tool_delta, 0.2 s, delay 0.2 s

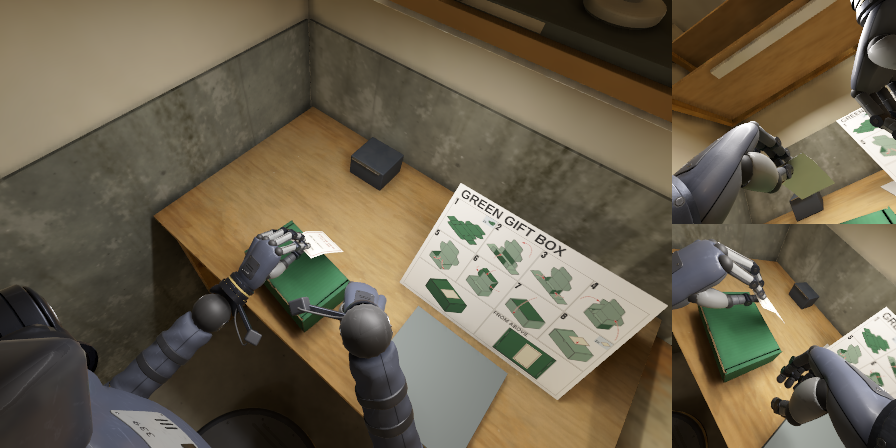R 45 707 255, -13 99 -7, 24 10 97, 21, tips 15 29 125, 21 65 126, 4 65 126, -13 65 122, -28 67 109. L -48 675 398, 71 37 60, -22 92 -31, 0, tips 15 -42 123, 22 -53 125, 4 -54 125, -12 -52 120, -27 -51 109. Base. Camera 1714, 3 83 56, 100 -3 0

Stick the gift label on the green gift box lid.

R500501500500500500499t500500500m500500500r500500500l500500500 L497537480503500500500t501492497i499508497m500503499l500500500 B500500500
